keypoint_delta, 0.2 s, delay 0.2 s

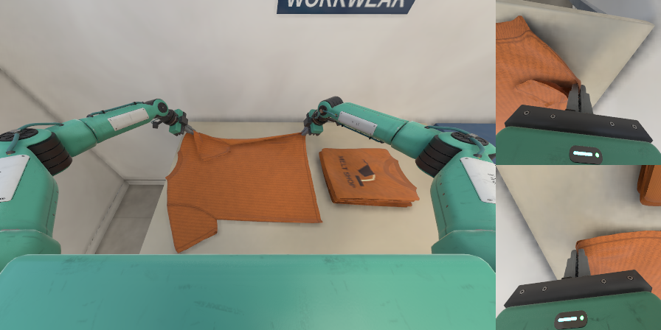R 290 579 646, -18 93 33, 0 33 -94, 2. L -284 575 649, 43 85 31, 0 -34 94, 2. Base. Head 0 53. Camera 657, 0 80 60, 100 0 0

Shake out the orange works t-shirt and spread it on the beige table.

R499517519503502494503499502 L501516516500504492500500500 B500500500 E500500
